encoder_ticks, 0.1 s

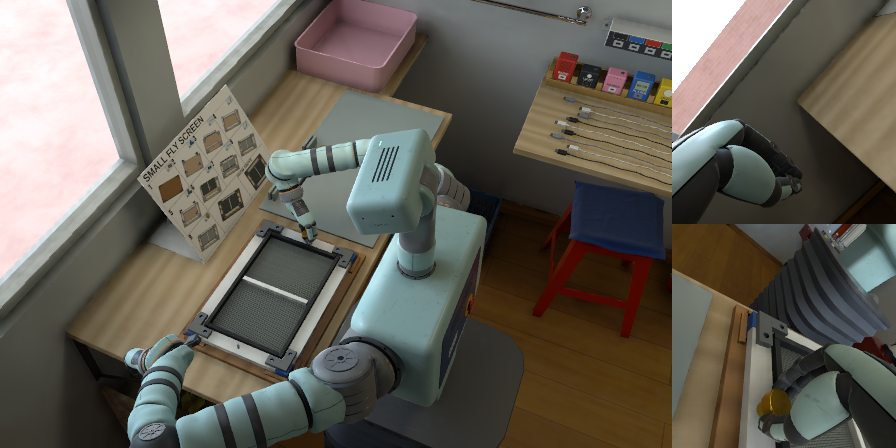R joints 45 57 -49 81 143 -121 -76, 403 -299 58, 0 0 -100, -82 57 0, 23, tips 12 21 104, 18 56 105, 4 57 104. L joints 81 71 -98 113 48 -57 105, 518 251 126, 9 0 -100, -100 1 -9, 0, tips 12 -35 104, 18 -42 105, 4 -41 105. Torso joints 289. Base. Camera -140 699 1384, 28 -60 -75, -91 -42 0
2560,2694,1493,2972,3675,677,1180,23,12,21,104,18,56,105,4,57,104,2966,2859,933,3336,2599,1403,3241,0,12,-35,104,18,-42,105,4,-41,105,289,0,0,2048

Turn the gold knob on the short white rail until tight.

2484,2737,1559,3020,3618,857,1275,8,13,25,103,18,51,104,3,56,105,2966,2859,933,3336,2599,1403,3240,0,13,-39,103,18,-39,104,4,-40,105,289,0,0,2048
